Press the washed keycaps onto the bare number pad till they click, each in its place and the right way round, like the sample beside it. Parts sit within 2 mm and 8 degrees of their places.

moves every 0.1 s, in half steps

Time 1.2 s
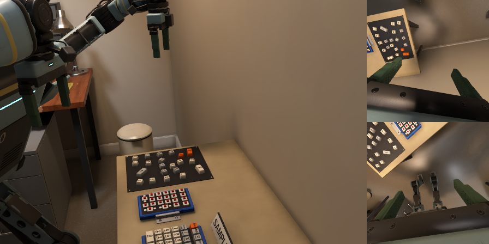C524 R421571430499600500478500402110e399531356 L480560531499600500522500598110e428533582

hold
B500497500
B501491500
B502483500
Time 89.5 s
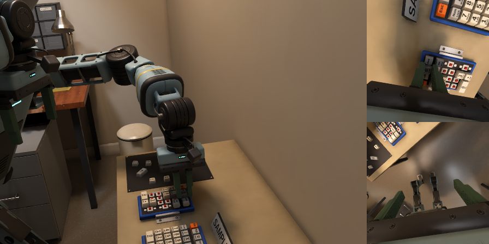C524 R419571410499600500478500402110e398531337 L492630427502600490402500481016e453560499

L500502500500502500506
hold
L500500500500500500500
L500500502502500500500
L499496506510500501500
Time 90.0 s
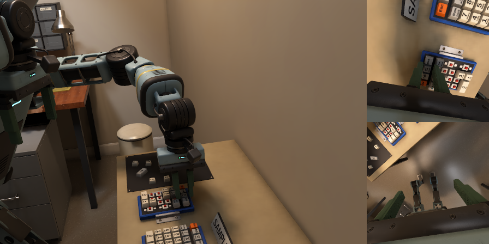C524 R419571410499600500478500402110e398531337 L492631427502600491402500482022e453560498

L499490510518500504500
L499492506514500503500
hold
hold
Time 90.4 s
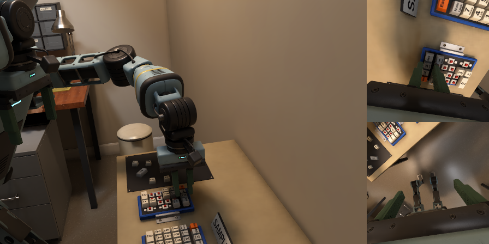C524 R419571410499600500478500402110e398531337 L492629428500600500402500482022e453560494

L500500502500500500486
hold
hold
hold
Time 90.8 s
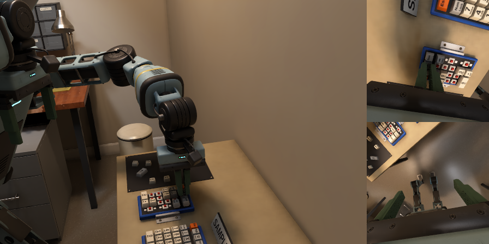C524 R419571410499600500478500402110e398531337 L492629428500600500402500482007e453560494

L500502500
L500508500
L500516500
L500524500
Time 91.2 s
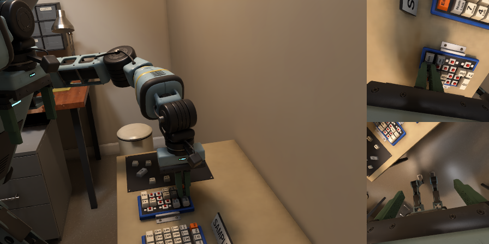C524 R419571410500600500478500402110e398531337 L492630428500600499402500482007e453560494

L500532500
L500532500
L500532500
hold
L500532500502500502497
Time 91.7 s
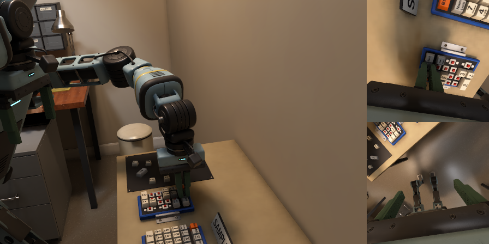C524 R418571410500600500478500402110e398531337 L492631428501600499402501482007e453561494

hold
hold
L502532500500500500507
hold
